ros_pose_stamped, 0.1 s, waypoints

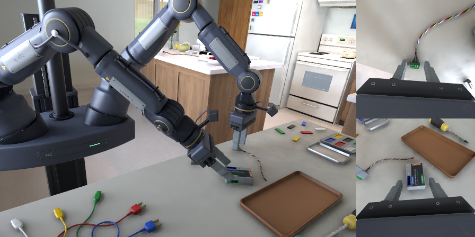R 533 326 35, 47 60 -65, 79 -62 0, 66. L 434 483 26, -1 0 -100, 30 -95 0, 42. Camera 917 -122 409, -76 53 -38, 56 83 5
right_pose: {position: {x: 0.5330, y: 0.3260, z: 0.0352}, orientation: {x: -0.815, y: -0.398, z: -0.378, w: 0.185}}
right_gripper: {position: 0.0663}
left_pose: {position: {x: 0.4341, y: 0.4832, z: 0.0258}, orientation: {x: -0.989, y: -0.151, z: 0.004, w: 0.000}}
left_gripper: {position: 0.0424}

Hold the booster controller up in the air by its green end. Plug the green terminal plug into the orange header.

right_pose: {position: {x: 0.5355, y: 0.3298, z: 0.0270}, orientation: {x: -0.815, y: -0.398, z: -0.379, w: 0.185}}
left_pose: {position: {x: 0.4340, y: 0.4835, z: 0.0195}, orientation: {x: -0.988, y: -0.156, z: -0.004, w: 0.001}}
